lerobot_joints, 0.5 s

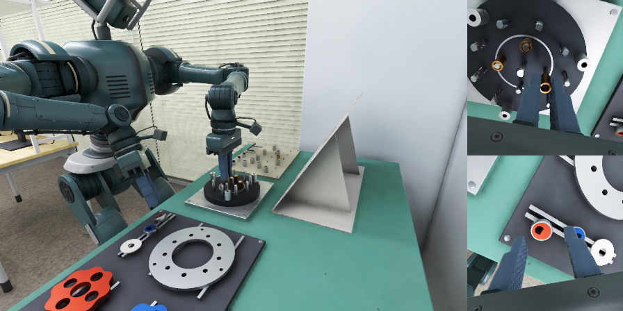R joints 91 59 -116 142 -136 75 48, 355 -202 61, 43 -1 -90, 63 -71 31, 42. L joints 85 8 -94 81 -94 85 74, 462 -31 74, 0 0 -100, 0 -100 0, 12. Torso joints 372. Base. Camera 780 -574 363, -44 82 -35, 89 46 -3
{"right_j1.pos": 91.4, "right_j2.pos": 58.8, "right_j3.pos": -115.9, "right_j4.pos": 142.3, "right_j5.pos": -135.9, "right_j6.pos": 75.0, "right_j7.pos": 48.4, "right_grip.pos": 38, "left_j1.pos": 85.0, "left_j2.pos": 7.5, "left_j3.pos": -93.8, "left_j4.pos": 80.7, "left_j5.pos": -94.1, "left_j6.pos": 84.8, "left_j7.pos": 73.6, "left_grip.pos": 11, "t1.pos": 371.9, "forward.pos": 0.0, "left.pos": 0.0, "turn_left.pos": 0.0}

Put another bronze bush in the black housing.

{"right_j1.pos": 91.4, "right_j2.pos": 58.8, "right_j3.pos": -115.9, "right_j4.pos": 142.3, "right_j5.pos": -135.9, "right_j6.pos": 75.0, "right_j7.pos": 48.4, "right_grip.pos": 38, "left_j1.pos": 84.1, "left_j2.pos": 7.4, "left_j3.pos": -94.4, "left_j4.pos": 80.3, "left_j5.pos": -94.8, "left_j6.pos": 83.9, "left_j7.pos": 73.3, "left_grip.pos": 0, "t1.pos": 371.9, "forward.pos": 0.0, "left.pos": -0.1, "turn_left.pos": 0.0}
